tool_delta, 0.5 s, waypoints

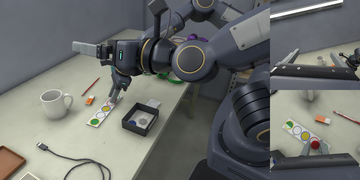R -109 487 650, -42 90 -11, -25 0 97, 32. L -85 162 410, -83 7 56, 55 29 78, 110. Camera 1269, -1 57 82, 100 2 0

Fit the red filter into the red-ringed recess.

R502496506500497500491 L500500500500500500500
